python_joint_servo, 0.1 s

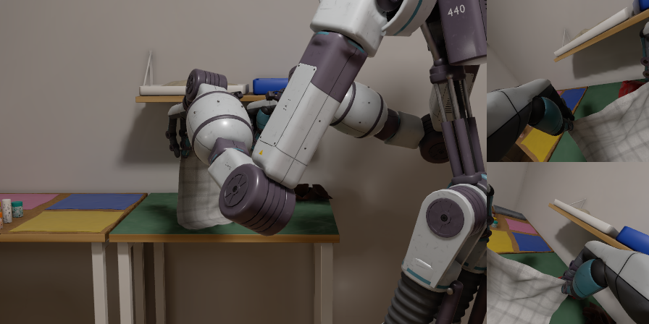R joints 38 31 -48 127 -8 -89 65, 614 -66 966, 32 4 -95, 93 -19 31, 0, tips 21 48 154, 32 63 155, 6 60 155. L joints 23 27 -16 123 18 -68 24, 651 162 968, 29 -15 -94, -94 13 -31, 0, tips 20 -51 154, 30 -65 156, 5 -62 155. Torso joints 540. Base. Camera -784 1398 1202, 69 -71 -14, -72 -70 -1
right.servo_j([0.662, 0.533, -0.834, 2.211, -0.132, -1.549, 1.141])
right.gripper.move(0.000)
right.move_thumb(0.021, 0.048, 0.154)
right.move_index(0.032, 0.063, 0.155)
right.move_middle(0.006, 0.060, 0.155)
left.servo_j([0.407, 0.476, -0.273, 2.151, 0.322, -1.186, 0.417])
left.gripper.move(0.000)
left.move_thumb(0.020, -0.051, 0.154)
left.move_index(0.030, -0.065, 0.156)
left.move_middle(0.005, -0.062, 0.155)
torso.move(0.540)
base.move(0.000, 0.000, 0.000)

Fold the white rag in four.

right.servo_j([0.662, 0.542, -0.845, 2.165, -0.145, -1.491, 1.161])
right.move_thumb(0.024, 0.071, 0.146)
right.move_index(0.029, 0.049, 0.150)
right.move_middle(0.006, 0.055, 0.152)
left.servo_j([0.410, 0.461, -0.285, 2.100, 0.306, -1.133, 0.404])
left.move_thumb(0.023, -0.073, 0.146)
left.move_index(0.029, -0.050, 0.149)
left.move_middle(0.007, -0.055, 0.151)
